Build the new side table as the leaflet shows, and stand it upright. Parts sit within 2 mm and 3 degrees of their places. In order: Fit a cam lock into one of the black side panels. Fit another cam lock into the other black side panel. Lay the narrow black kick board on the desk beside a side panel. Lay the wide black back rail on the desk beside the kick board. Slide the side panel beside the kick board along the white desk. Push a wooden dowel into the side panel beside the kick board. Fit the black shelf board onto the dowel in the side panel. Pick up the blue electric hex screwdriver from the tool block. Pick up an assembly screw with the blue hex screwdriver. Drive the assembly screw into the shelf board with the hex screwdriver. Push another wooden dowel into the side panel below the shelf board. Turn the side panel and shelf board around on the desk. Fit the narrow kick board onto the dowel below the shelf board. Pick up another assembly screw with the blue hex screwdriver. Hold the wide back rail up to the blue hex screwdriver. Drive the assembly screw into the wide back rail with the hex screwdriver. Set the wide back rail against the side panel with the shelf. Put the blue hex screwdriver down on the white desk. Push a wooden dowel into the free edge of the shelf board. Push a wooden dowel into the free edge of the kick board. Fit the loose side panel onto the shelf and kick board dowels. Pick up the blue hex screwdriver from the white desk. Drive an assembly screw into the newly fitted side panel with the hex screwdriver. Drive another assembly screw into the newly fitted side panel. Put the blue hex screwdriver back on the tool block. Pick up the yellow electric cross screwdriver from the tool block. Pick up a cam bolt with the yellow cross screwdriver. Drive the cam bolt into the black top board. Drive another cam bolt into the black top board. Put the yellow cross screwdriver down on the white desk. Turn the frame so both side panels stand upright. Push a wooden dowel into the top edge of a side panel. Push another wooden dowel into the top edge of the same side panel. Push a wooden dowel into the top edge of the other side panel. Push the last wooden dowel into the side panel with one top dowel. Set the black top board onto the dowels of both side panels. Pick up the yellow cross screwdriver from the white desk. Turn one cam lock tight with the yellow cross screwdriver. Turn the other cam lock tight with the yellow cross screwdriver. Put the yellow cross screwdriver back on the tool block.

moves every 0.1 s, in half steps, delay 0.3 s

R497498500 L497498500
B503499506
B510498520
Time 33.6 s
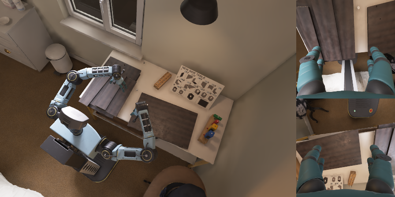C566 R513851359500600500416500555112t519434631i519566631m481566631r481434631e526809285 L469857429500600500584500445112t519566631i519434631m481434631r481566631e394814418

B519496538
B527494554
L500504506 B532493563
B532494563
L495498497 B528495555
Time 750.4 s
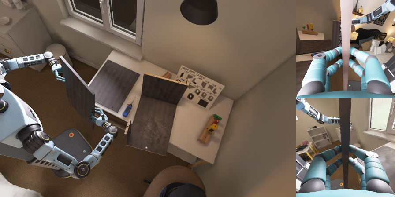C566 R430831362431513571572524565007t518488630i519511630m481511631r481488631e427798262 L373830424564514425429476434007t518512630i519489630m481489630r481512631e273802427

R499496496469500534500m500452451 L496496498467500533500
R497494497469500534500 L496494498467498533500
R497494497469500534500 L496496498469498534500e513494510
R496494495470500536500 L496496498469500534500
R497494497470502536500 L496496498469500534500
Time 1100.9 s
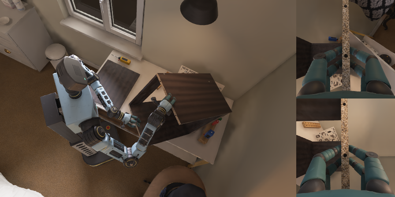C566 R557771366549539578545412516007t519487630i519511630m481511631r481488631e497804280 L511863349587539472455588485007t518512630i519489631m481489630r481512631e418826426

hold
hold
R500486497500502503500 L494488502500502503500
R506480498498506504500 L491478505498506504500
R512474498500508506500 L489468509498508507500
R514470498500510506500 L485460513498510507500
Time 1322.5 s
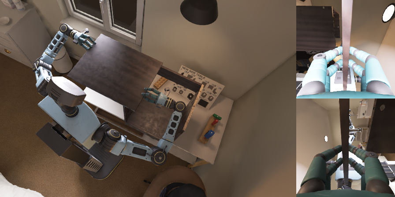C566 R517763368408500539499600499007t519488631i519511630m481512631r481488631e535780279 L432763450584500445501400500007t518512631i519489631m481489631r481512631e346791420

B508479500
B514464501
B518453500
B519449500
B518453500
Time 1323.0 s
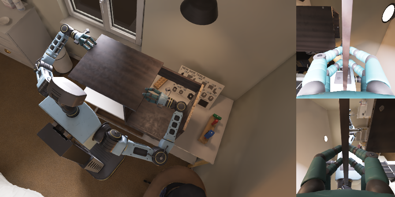C566 R518762368408500539500600499007t519488631i519511630m481512631r481488631e538780278 L433763450584500445500400500007t518512631i519489631m481489631r481512631e350791419

B514463500
B508479500
hold
B500500500
B500499500
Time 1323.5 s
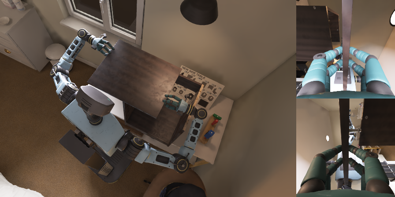C566 R549763358408499539498600500007t519488631i519511630m481512631r481488631e562780271 L464762440584501445502400500007t518512631i519489631m481489631r481512631e373791412

B501497500
B502496500
B502495500
B502494500
B502493500
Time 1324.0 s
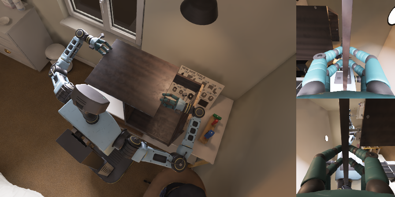C566 R545762360408500539500600499007t519488631i519511630m481512631r481488631e564780270 L459763441584500445500400500007t518512631i519489631m481489631r481512631e375791411

B503493500
B503492500
B504491500
B504490500
B504490500
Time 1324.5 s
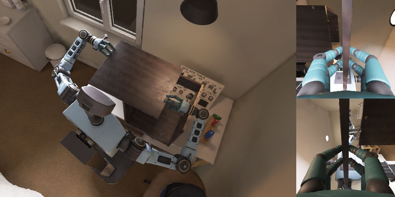C566 R550762358408500539500600500007t519488631i519511630m481512631r481488631e567780269 L464763439584500445500400500007t518512631i519489631m481489631r481512631e378791410

B504490500
B504490500
B504490500
B504489500
B504489500
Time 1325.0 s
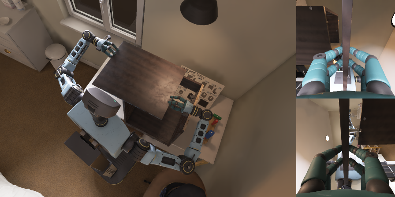C566 R556763356408499539499600500007t519488631i519511630m481512631r481488631e572780267 L470763438584500445501400500007t518512631i519489631m481489631r481512631e383791409

B504489500
B504490500
B504490500
B503491500
B503491500
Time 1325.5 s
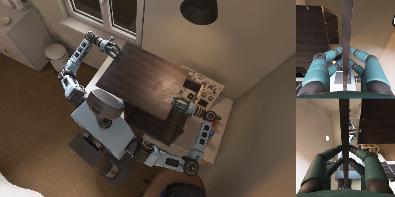C566 R561763355408500539499600499007t519488631i519511630m481512631r481488631e578780266 L475763436584500445501400500007t518512631i519489631m481489631r481512631e389791407

B503492500
B503492500
B502493500
B502494500
B502495500
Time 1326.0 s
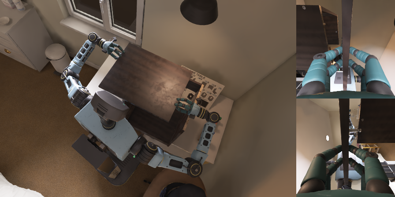C566 R565762353408500539499600500007t519488631i519511630m481512631r481488631e583780264 L480763435584500445501400500007t518512631i519489631m481489631r481512631e394791405

B502496500
B501497500
hold
hold
B501499500
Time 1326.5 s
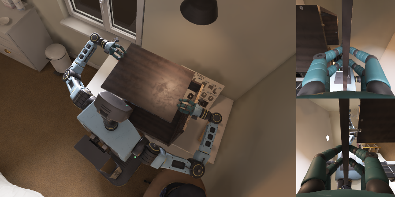C566 R568763352408500539499600500007t519488631i519511630m481512631r481488631e586780263 L483763434584500445501400500007t518512631i519489631m481489631r481512631e397791404

hold
hold
B500499500
hold
B501498500
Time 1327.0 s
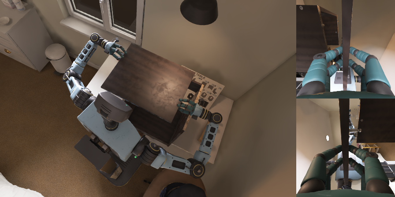C566 R569762352408500539499600499007t519488631i519511630m481512631r481488631e586780263 L483763434584500445501400500007t518512631i519489631m481489631r481512631e397791404

B501498500
B501497500
B501497500
B501497500
Rm500452443 B501497500
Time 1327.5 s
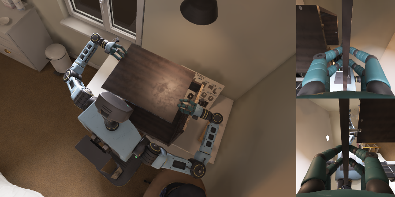C566 R569762352408500539499600500007t519488631i519511630m481512631r481488631e587780263 L484763433584500445500400500007t518512631i519489631m481489631r481512631e398791404

B501496500
B502496500
B502496500
Lt501467480m499548444 B502496500
B502495500
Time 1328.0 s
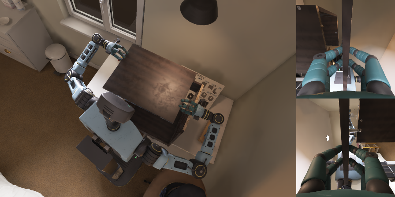C566 R571762351408500539499600500007t519488631i519511630m481512631r481488631e589780262 L486763433584500445500400500007t518512631i519489631m481489631r481512631e400791403

B502495500
B502495500
B502495500
B502495500
B502494500
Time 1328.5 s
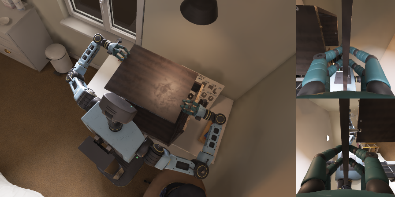C566 R574763351408500539499600499007t519488631i519511630m481512631r481488631e591780261 L488763432584500445501400500007t519512631i519489631m481489631r481512631e402791403

B502494500
B502494500
B502495500
B502495500
B502495500
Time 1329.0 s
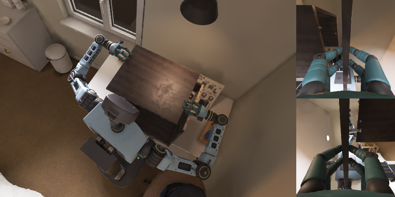C566 R577763350408500539499600499007t519488631i519511630m481512631r481488631e594780260 L491763431584500445501400500007t519512631i519489631m481489631r481512631e405791402

B502495500
B502495500
B502495500
B502495500
B502495500
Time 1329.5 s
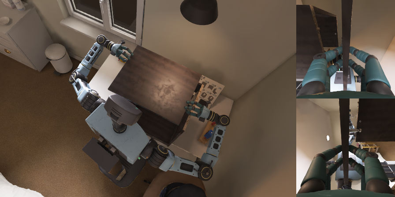C566 R579762349408500539499600499007t519488631i519511630m481512631r481488631e597780260 L494763430584500445500400500007t519512631i519489631m481489631r481512631e408791401

B501495500
B501495500
B502496500
B502496500
B501496500
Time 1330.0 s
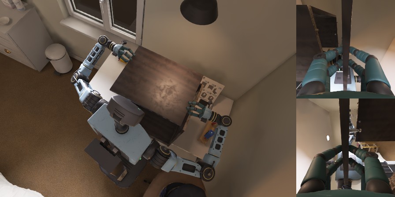C566 R582763348408500539499600499007t519488631i519511630m481512631r481488631e599780259 L496763430584500445501400500007t519512631i519489631m481489631r481512631e410791400

B501496500
B501497500
B501498500
B501498500
B501498500
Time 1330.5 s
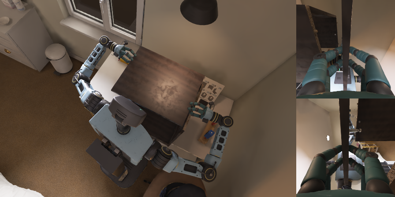C566 R584763347408500539499600499007t519488631i519511630m481512631r481488631e601780258 L498763429584500445500400500007t519512631i519489631m481489631r481512631e412791399

B501498500
hold
B501499500
hold
hold
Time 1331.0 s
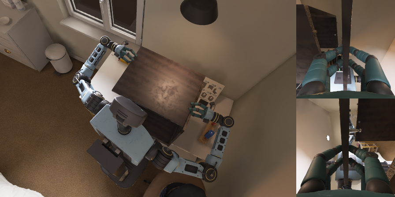C566 R585763347408500539499600499007t519488631i519511630m481512631r481488631e602780258 L499763429584500445500400500007t519512631i519489631m481489631r481512631e414791399

B500499500
B500497500
hold
hold
B501499500
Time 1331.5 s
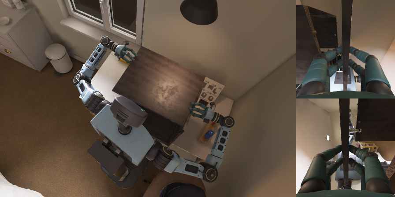C566 R585762347408500539499600499007t519488631i519511630m481512631r481488631e603780258 L500763429584500445500400500007t519512631i519489631m481489631r481512631e414791399

hold
B501499500
B501498500
B501497500
B501497500
